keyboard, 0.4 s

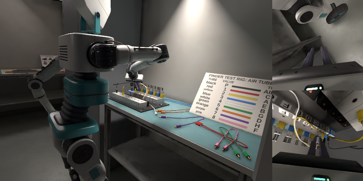R 26 254 1299, 21 61 76, -96 -1 27, 12. L -468 694 1182, 51 85 13, -84 52 -16, 30. Base. Camera 1207, 1 21 98, 100 -5 0

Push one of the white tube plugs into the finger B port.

R> d1 f2 s1 x12
